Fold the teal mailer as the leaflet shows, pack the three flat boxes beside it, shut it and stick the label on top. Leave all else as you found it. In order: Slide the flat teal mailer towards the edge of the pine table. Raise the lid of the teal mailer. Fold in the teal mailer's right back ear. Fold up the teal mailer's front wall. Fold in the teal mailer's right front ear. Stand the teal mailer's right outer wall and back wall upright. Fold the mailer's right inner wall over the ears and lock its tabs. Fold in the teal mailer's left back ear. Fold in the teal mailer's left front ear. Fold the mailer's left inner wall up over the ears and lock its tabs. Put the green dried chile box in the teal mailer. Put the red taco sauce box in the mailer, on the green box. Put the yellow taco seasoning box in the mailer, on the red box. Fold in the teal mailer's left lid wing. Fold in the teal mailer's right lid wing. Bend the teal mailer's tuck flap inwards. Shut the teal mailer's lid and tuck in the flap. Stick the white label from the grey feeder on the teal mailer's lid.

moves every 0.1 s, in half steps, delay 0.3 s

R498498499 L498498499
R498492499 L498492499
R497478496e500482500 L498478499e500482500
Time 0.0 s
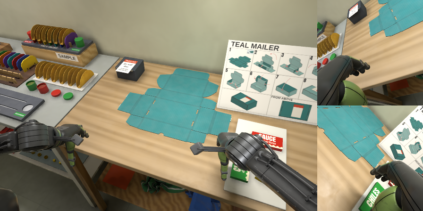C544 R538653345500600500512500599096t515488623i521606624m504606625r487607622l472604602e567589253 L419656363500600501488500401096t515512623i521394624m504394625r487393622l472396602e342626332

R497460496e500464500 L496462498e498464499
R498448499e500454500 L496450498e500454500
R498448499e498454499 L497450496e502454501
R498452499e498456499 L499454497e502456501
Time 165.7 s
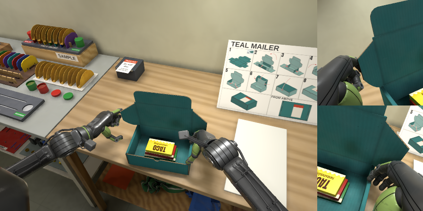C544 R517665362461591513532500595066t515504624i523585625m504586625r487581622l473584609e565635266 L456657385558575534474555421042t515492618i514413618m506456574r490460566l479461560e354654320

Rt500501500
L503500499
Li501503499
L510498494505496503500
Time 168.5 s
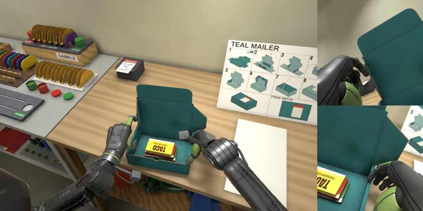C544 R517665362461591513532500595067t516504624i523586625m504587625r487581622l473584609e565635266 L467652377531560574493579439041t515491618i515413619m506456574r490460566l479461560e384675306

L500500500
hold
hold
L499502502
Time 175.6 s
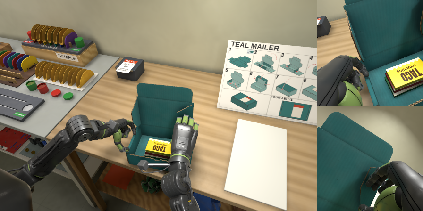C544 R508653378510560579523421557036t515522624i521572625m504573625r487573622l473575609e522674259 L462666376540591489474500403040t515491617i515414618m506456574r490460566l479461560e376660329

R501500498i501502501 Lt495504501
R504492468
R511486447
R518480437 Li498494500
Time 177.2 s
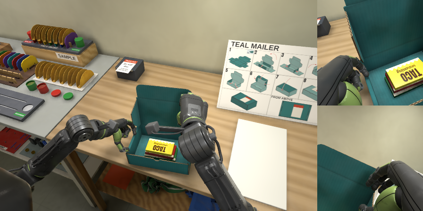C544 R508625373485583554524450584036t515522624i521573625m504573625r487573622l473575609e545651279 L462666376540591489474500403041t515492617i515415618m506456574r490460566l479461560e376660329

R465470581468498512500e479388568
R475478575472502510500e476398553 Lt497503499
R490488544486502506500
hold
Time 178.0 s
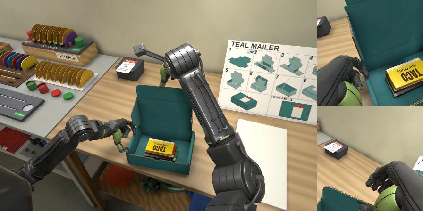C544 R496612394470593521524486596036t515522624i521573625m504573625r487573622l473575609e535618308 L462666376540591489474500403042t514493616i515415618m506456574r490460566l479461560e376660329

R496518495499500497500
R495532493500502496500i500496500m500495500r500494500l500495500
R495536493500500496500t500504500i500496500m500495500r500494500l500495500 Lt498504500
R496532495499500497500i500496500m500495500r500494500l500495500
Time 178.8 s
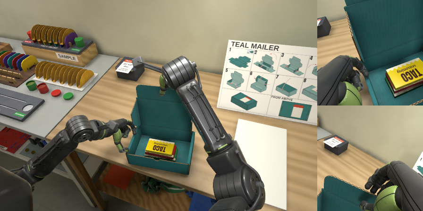C544 R495620393473594520524486596021t515529624i521565625m504564625r487563622l472567609e535623307 L462666376540591490474501403042t514493616i515415618m506456574r490460566l479461560e376660329

Rt500504500i500496500m500495500r500494500l500494500 Lt498504500
Rt499504500i500496500m500495500r500495500l500494500 Lt498505500
Rt499504500i500496500m500495500l500495500
R498500495503500499500t500505500i500496500m500495500
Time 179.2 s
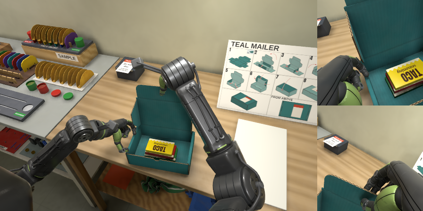C544 R495620393474594521524486596010t516533624i521560625m504557625r487555622l472559609e535623307 L462666376540591490474501403043t514494616i515415618m506456574r490460566l479461560e376660329

R496502478516500495500t500503500i500495500
R494506465529500493500t500499500i500495500m500500499 Lt499504500
R493508467533500493500t500504499i500498500m500498499r501498499l501497500 Lt499504500i498490501
R494512474533500493500t501518494i500494497m500495498r501497499l500496500
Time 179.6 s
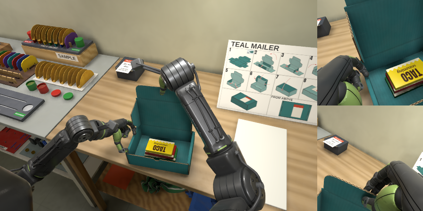C544 R495620392474594523524483596002t515537625i521555625m504552626r487552622l472553609e535624306 L462666376540591490474501404045t514496616i515415618m506456574r490460566l479461560e376660329

R494512478533500493500t503530487i499488494m500491496r501496498 Lt499504499
R494514481533500493500t504535482i499484492m501490495r501495498l501496499
R494516481534500491500l502496498 Lt499501500
R495520484533500493500i496483492m501489495l502495498 Lt501494502
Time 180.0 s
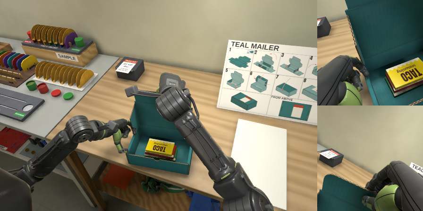C544 R494621387480587546522458588000t515539624i521553625m504552626r488551622l472552610e540634299 L462666376540591490474501404047t514497616i515414618m506456574r490460566l479461560e376660329

R491522486533500493500m500490495e504546454 Lt501492502
R491524491533500493500i492483491l500496499 Lt501494501
R494528494533500493500l502495498 Lt501495500i497493501
R494532494532500492500
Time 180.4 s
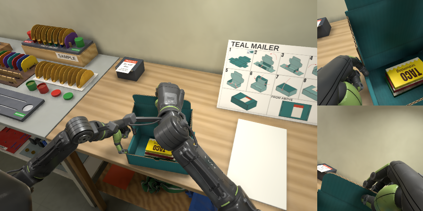C544 R493622383485573567518436575000t517540624i526553625m504551626r488550622l473552610e543644290 L462666376540591490474501404047t514497617i515413618m506456574r490460566l479461560e375661328

R495536497531502494500 Lt501496500i497495502
R496538500532502495500 Lt501495499i497496501
R495540502532500495500t501532483i495480490m500489494l503495498 Li498497501
R495542502532500495500 Lt502495499i498498501
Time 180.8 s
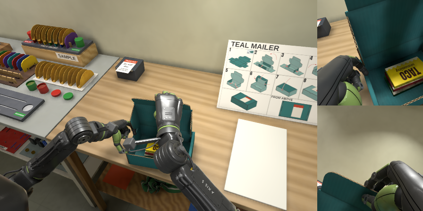C544 R493624380489555583513418556000t517541624i525554625m505551626r488551622l473552610e543653280 L462666375540591490473501404045t514494618i515411618m506456574r490460566l479461560e375660328

R496540503532502495500e413568442 Li498499501
R496540503528502495500t504531484i499482491m503488493r501493497l503496498e400562446 Lt502494499
R498534504e426540465 Li497500500
R499524506 Lt501494498
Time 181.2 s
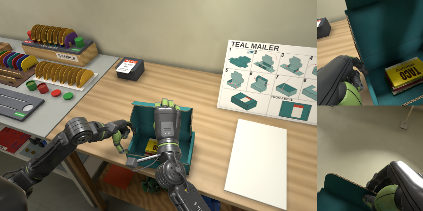C544 R492627378491532594507406533000t515541624i520553625m502552626r488552622l472552610e534666269 L462666375540591491473502404045t515494618i515411619m506456574r490460566l479461560e375660328

Lt501495498i498502501
Rt503533483i497485493m498489495l501498499 Lt501494498i498503501
R498510508496500503500t502524489i498489495m498491496r500495498l501499499 Lt501494498i498504501
R500512504484504505500t500507498i499497499m500498499r500499499l500499500 Li498505501
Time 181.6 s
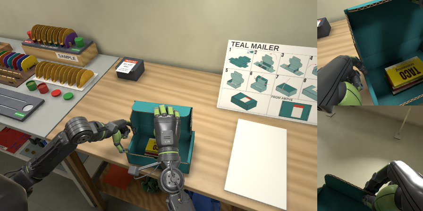C544 R492631378493522597505403523000t516540624i522552624m507552626r488552622l473551609e521674262 L462666375540591490473502404044t515493618i515410618m506456574r490460566l479461560e375660328

R499520502471508507500t500499500i499501500m501501500r500501500l500501500 Li498506501
R501534503464508508500t500497500i500503500m501503500r500503500l500503500 Li498507501
R502542508462504507500t500495500i500506500m501506500r500503499l501505500 Li498508501
R505544521467502507500t500483499i500519500m500514499r500517499l501521500 Lt500493498i498509501
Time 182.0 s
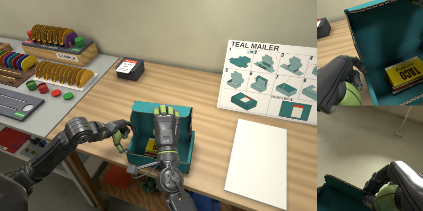C544 R492631377494529596507404529000t515539625i523552625m507553626r487553623l473552609e525672263 L462666375540591491473502404044t515493618i515410618m506456574r490460566l479461560e375660328

R508544532471500507500t501470498i500531500m500526498r500530496l499525501
R511540538481500506500t500462498i498531502m498538495r501537495l499535497 Li498510501
R510528533486500504500t500473499i498526500m496532494r503530496l500523497 Lt501492497i499511500
R503508504489500503500t499488500i498515499m496526493r502517498l500513497 Li499512500
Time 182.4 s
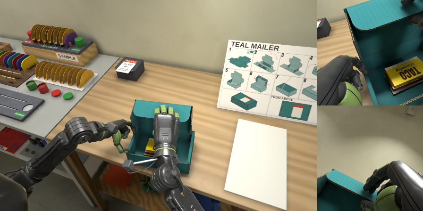C544 R492638379495549587512414549027t515526625i523566625m508569627r487570623l473566610e533667268 L462666375540591491473502404044t515493618i515410618m506456574r490460566l479461560e375660328

R496486478489502503500i499507499m497505501r500502502l500507497 Lt500492497
R495466468481502506500i499503500m500494504r498496503l500505498e525474520 Lt500491497i499513501
R495454472471500507500i499501500m500489504r499495502l500504498
R499452490466500509500i500498500m501493502l499503499 Li499514500
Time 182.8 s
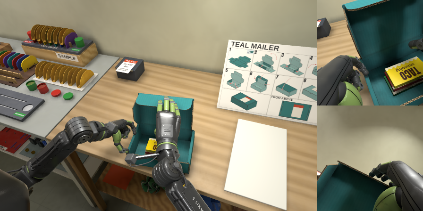C544 R493641381494556582514419557096t515494624i521600625m504610620r489605619l472596607e534665271 L462666376540591491473502404045t516494618i515411618m506456574r490460566l479461560e375660328

R502458505464500508500m500497501l499500500 Lt499490497i499515500
R502466513464500508500i500498500r500499500l500499501
R504476514466500509500 Lt499489497i499515500
R503482515466500509500 Lt499489496i499516500
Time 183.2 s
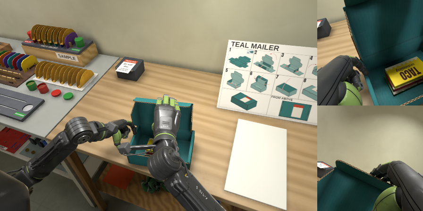C544 R491633376491572569519433572090t515494624i521600625m504599625r488600621l472601604e539657278 L462666376540591491473502404045t516494618i515411618m506456574r490460566l479461560e375660328

R503488515464500508500
R504490518466500509500e491450545 Lt498489496
R506492519466500509500e501444539 Lt499488496
R508492523466500509500e508436536
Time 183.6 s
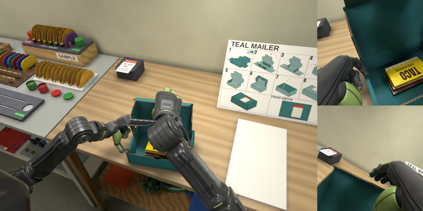C544 R492628377485587548522456587090t515494624i521599625m504599625r488600621l472599605e538647291 L462666376540591491473502404043t516493617i515415618m506456574r490460566l479461560e375660328

R505494521469500506500e506440531
R504496514482500504500e502464517
Lt498487496
Li500512500
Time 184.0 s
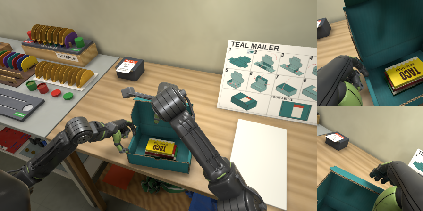C544 R492627380479595524524481595090t515494624i521599625m504599625r488600621l472600605e537635300 L462666376540591491473502404043t516493617i515415618m506456574r490460566l479461560e375661328

hold
Li500505501
Lt499490497i499504501
R502500501 Lt499490497i499503501
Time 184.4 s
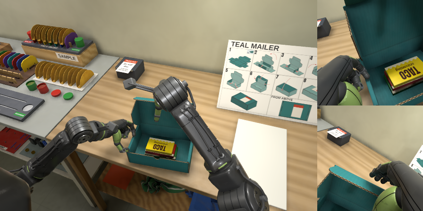C544 R493627381478596519524486596090t515494624i521599625m504599625r488600621l472600605e538630302 L462666376540591490473502404037t515491617i515421618m506456574r490460566l479461560e375660328

R503500499 Li499501502
Lt499490498i499500502
Li499498502
Li498497502
Lt499490499i498496502
R515506506491502495500 Li498495502
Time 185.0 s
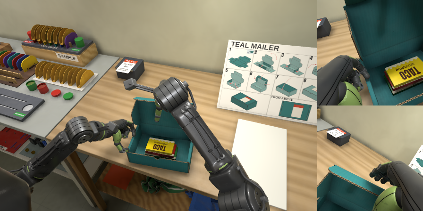C544 R493627381478596520524486596090t515494624i521599625m504599625r488600621l472600605e538631302 L462666376540591491474502403038t515491616i515421617m506456574r490460566l479461560e375660328

R541516513480504487500 Li498494502
R539528507478502486500 Lt500491500i498493502
R517540493480500494500 Li498492502
R498536474484500500500 Li499492502
R489518453485500503500 Lt501493500i499491502
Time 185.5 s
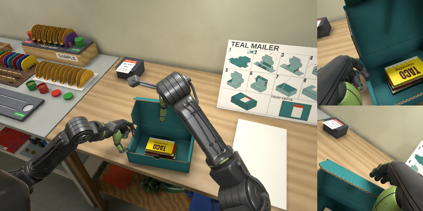C544 R498629382484598511525493597090t515494624i521599625m504599625r488600621l472600605e538628303 L462666376540591490474501403037t514491616i515420617m506456574r490460566l479461560e375660328

R487508443484500505500 Lt501494500i498490502
R486512442481500506500e512504491 Li498489502
R487522445477500506500i501499501e518492492 Lt501495501i498488502
R488530450471500507500e523484492 Lt501496501
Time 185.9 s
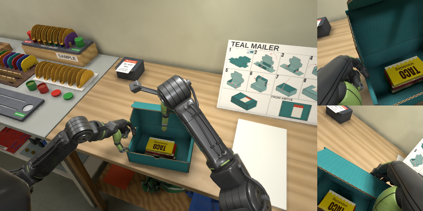C544 R498635374484599499525505597090t515494624i521599625m504600625r488600621l472600605e538630302 L462666376540591490474501404036t515489617i516419618m506456574r490460566l479461560e375660328

R494526465476500507500m500498500e519484494 Lt500497500i497487501
R499512486486500504500 Lt500498500i497487501
Lt500499499i497486501
Ri499500500m500497501 Lt500500499i497485501
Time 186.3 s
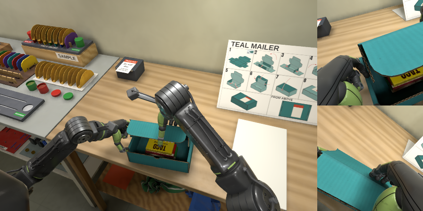C544 R494640362480596482524522594090t515494624i521599626m504600625r488600621l472600605e542629300 L462666376540591490474501404036t515488618i516418618m506456574r490460566l479461560e375660328

Rt500502500r500498500l500502499
R503504504503500499500t500513500i500489499m500499500r500487500l500493503 Lt501501500i497484501
R502510508508502498500i500489500 Li497487500
R501512510508502498500t500511500i500498500r500501500l500492503 Lt501500500
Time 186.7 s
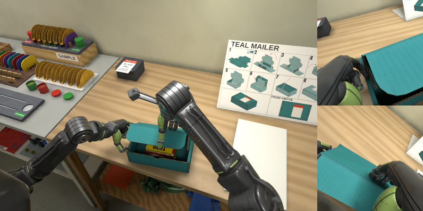C544 R494640361479595479524526594090t515494624i521599626m504600625r488600621l472600605e543628300 L462666376540591490474501404037t515489617i515417618m506456574r490460566l479461560e375661328

R501510507507500499500t500512500i500508500r500505500l500489502 Li497494500
R502510505507500499500t500503500i500498500m500498500r500499500l500494502 Lt500500499i498498501
R502510508508500498500t501504500i500491500m500497501r500499500l500502500 Li498501501
R502510508508500498500i500491500r500498500 Lt499501500i498503501
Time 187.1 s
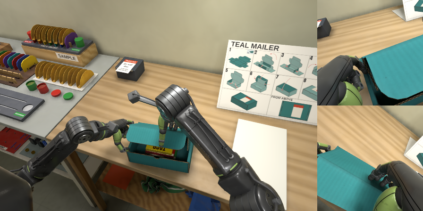C544 R495642363480597484525521595072t515508624i521592626m504599625r488593622l472591608e544629299 L462666376540591491474502404044t516490617i515405618m506456574r490460566l479461560e375661328

R502508508507500499500t500507500i500495500r499499500l500502500 Li498505501
R502512505513500498500i500497500m500499500 Li498507501
R502518505521500495500t501510499i500497500m500499499r500498500 Li499508501
R501522503524500493500t501512499m500498499r500498500 Li499510501
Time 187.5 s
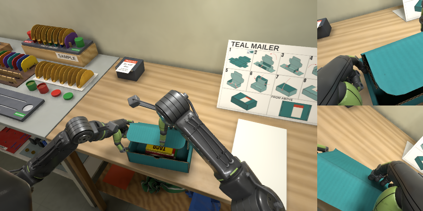C544 R495644364481598490525514596070t515509625i521589625m504597626r488593621l472591609e544630297 L462666376540591491474502404045t515491616i515405618m506456574r490460566l479461560e375661328

R501524503527500492500t501514499i499496500m500497500r500498500l500500499 Li499511501
R501522503527500492500t501514499i499495500m500497500r500498500l500499500 Lt500500501i499513501
R501522503527500492500t500508499i500495500l500499500 Li499514501
R501518503528500495500t500505500i500495501m500498500r500498500l499500499 Li499515501
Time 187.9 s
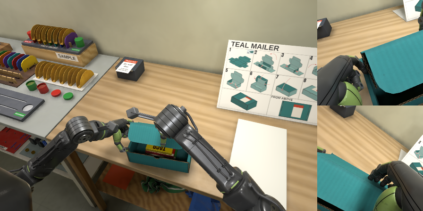C544 R496646366486599506525497597066t515511624i521588625m505595625r487591621l473589609e547634293 L462666377540591491474502403045t515492617i515406618m506456574r490460566l479461560e375661328

R500516500526500494500t500506499i500494500m500497500l499500499 Li499516501
R500512500519500494500t500506500l499500498 Li499516500
Ri500496500m499498500r500498500l499501498 Li499517500
Rt500506499i500496500m499498500l499500498 Lt499498499i499517500
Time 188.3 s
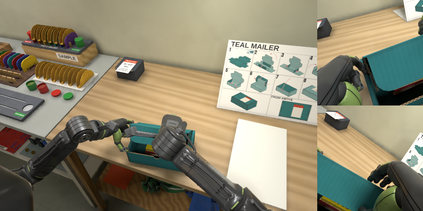C544 R496650367491596527524476594056t515517624i521584625m505592625r487589621l474583611e549640287 L462666377540591491474502403045t515493618i515408618m506456574r490460566l479461560e375660328

Rm500498500 Li500514500
Ri500496500r500499500l500499500
R498510495510500499500
R496526486523500494500e510526460 Lt499497499
R495538479532500492500
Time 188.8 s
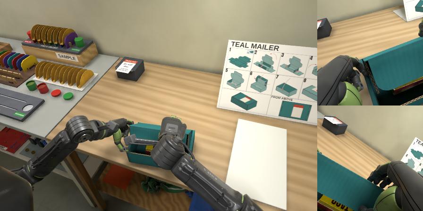C544 R496651367492594533524470592052t515519624i521582625m504589625r487587621l473582609e550642284 L462666377540591491474502403043t515493618i515414618m506456574r490460566l479461560e375660328

R495542479534500491500 Lt499496499
R494534486515500497500 L495514497
R497518494486500504500 L490506501491502504500t499496499i500511500
R500506500467500507500 L485496508
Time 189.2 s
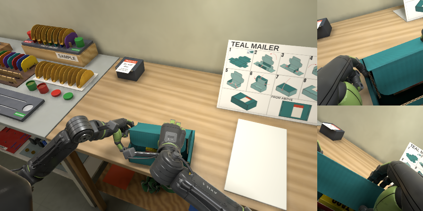C544 R496655365496589546522456587051t515519624i521582625m504588625r487586621l473582609e551647277 L462666377540591491474502403042t515493618i515416618m506456574r490460566l479461560e375660328

R499502502461500509500 L480488512495502502500i499504500
R500504500461500509500t501505500m500499500r500499500 L480480512t500501500i500494500
R499508497461500509500i500497500e496472537 L478476506i500490500
R501510498461500509500 L476476503i500491500
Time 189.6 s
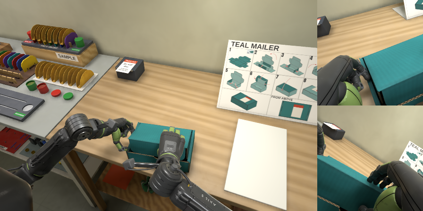C544 R495659363495590543523459588050t515520623i521582625m504588625r488586621l473582609e550649276 L460666377539591488473499404034t515490617i515425618m506456574r490460566l479461560e375659329

R500510500461500509500t500503500i500495500m500497500r500499500l500498500 L476478503t500501500i500495500
R502512501466500509500t500504500i500495500m500496500l500497500 L480482503
R502516501471500507500t500505499i500495500r500498500 L485486503i500499500
R501512498481500506500t500504499i500495500m500495500l500498500 L491490500
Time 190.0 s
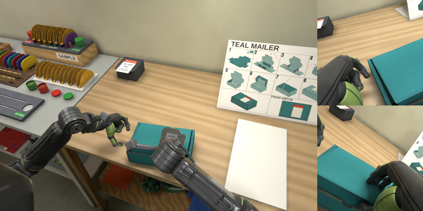C544 R495661362488598517524486596045t516523624i521578625m504588625r488585621l473582609e549644283 L456661379539591487473498404039t515491617i515417618m506456574r490460566l479461560e372657331

Rt499491501i500502500m499489500r500492500
Rm499487500
Rm500489500
Rt500497500m500493500
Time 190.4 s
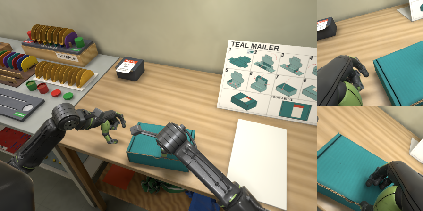C544 R495664362483598496525508597036t516528623i521572625m504585625r488584621l473579609e547641288 L452659380539591487473498404041t515491617i515415618m506456574r490460566l479461560e369655331

hold
Rm500500501
R500496496m500504500 L502498496
Rm500505500
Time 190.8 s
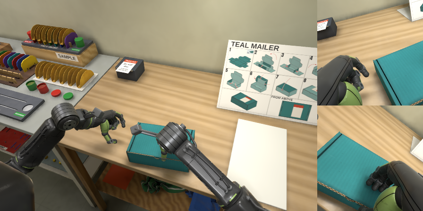C544 R494664362483598495524509597040t515518624i521575625m504572625r488577621l473578609e547641288 L452659380539591487473498404041t515491617i515415618m506456574r490460566l479461560e369655331

R502496496m500504500
L501498498
hold
hold
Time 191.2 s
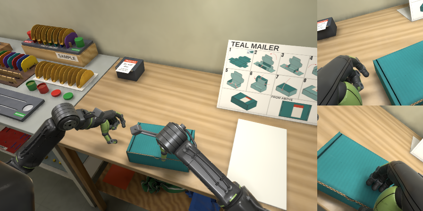C544 R494664361483598496525509597041t515518624i521575625m504574625r488576621l473578609e547641288 L452659380539591487473498404041t515491617i515415618m506456574r490460566l479461560e370655331

hold
hold
R498496495 L502496496
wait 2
R501498498
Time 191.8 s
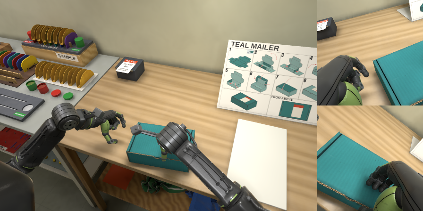C544 R495664361483598496525509597042t515518624i521575625m504575625r488576621l473578609e547641288 L452659380539591487473498404041t515491617i515415618m506456574r490460566l479461560e370655331

L499498497
R501488498 L495496504504496502500
R501462498505500498500 L485490519512486504500
R510438499507496499500 L477482533519476508500
R537426499505490503500 L473480538522474510500
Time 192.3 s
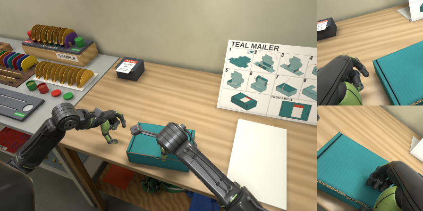C544 R495663361483598495525509597042t515518624i521575625m504575625r488576621l473578609e547641287 L452658380539591487473498404041t515491617i515415618m506456574r490460566l479461560e370655331

R564432500503484506500 L476482537522474510500
R584452500504480509500 L477482538522474510500
R593482500503478511500 L477482538523472508500
R589524500501478510500 L476482540523472508500
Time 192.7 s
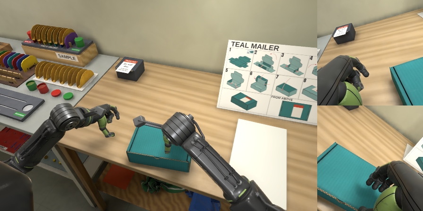C544 R499651362482598499520505598042t515518624i521575625m504575625r488576621l473578609e550637288 L447655388534594506489510401041t515491617i515415618m506456574r490460566l479461560e370654332

R570542501502482508500 L478486532519478508500
R536528501 L487492516509488505500
hold
R497498496
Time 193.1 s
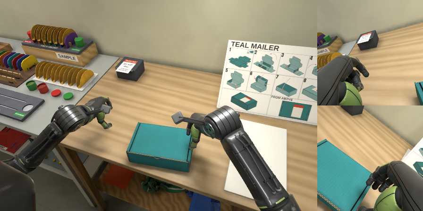C544 R518650362475597497503504600042t515518624i521575625m504575625r488576621l473578609e559634278 L442652398526593527508526404041t515491617i515415618m506456574r490460566l479461560e371654333

R497498496500500500500
hold
hold
B501501497
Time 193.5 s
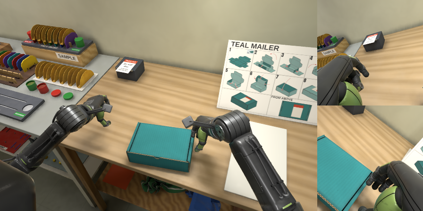C544 R521652362474597497501503600042t515518624i521575625m504575625r488576621l473578609e561636275 L441652399523593530511528405041t515491617i515415618m506456574r490460566l479461560e372654334

B504507485
B510516468
B516524452
B519528442
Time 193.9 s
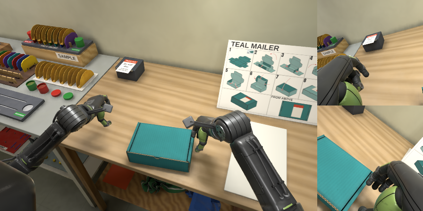C544 R521652362474596497502503600042t515518624i521575625m504575625r488576621l473578609e561636274 L442651399523593530510528405041t515491617i515415618m506456574r490460566l479461560e372654334

L495500504500500500500 B519529440
B518527445
B514521457
B508513473
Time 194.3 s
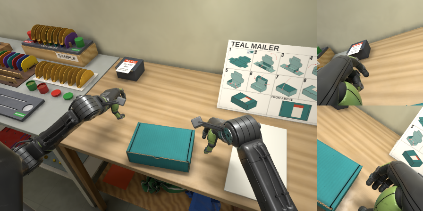C544 R530653360474597501517504599042t515518624i521575625m504575625r488576621l473578609e557636268 L457652409528593526495528404041t515491617i515415618m506456574r490460566l479461560e377654352

hold
hold
L501496494
hold
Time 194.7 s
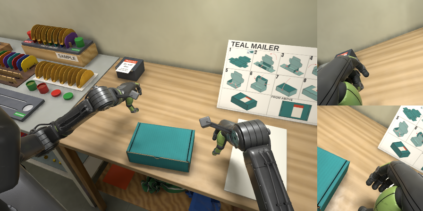C544 R536653358474597504527504596042t515518624i521575625m504575625r488576621l473578609e552636262 L469652415530593522485528405041t515491617i515415618m506456574r490460566l479461560e385654369

hold
hold
hold
hold
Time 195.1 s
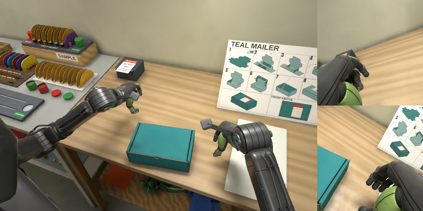C544 R536652357474596504527503596042t515518624i521575625m504575625r488576621l473578609e552636262 L469651413530593523485528405041t515491617i515415618m506456574r490460566l479461560e385654369

hold
hold
Lt500501501i500499501
Lt501504503i501495503m500500507r500501503
